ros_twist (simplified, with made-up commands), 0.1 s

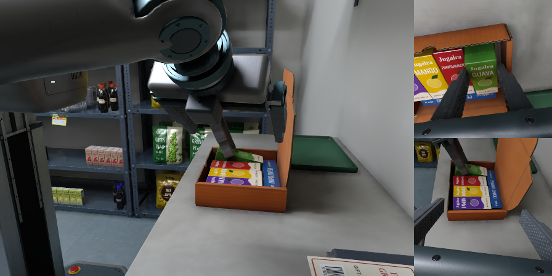R 608 -321 1049, 15 80 -58, 98 -18 0, 128. L 582 -48 925, 41 0 -91, 0 100 0, 47. Base. Camera 636 -774 1166, -14 95 -28, 99 15 0

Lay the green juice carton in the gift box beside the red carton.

right_twist: {linear: {x: 0.000, y: 0.000, z: 0.000}, angular: {x: 0.00, y: 0.00, z: 0.00}}
right_gripper: {position: 0.128}
left_twist: {linear: {x: -0.003, y: 0.002, z: -0.008}, angular: {x: -0.02, y: -0.06, z: 0.00}}
left_gripper: {position: 0.044}
cmd_vel: {linear: {x: 0.000, y: 0.000}, angular: {z: 0.00}}
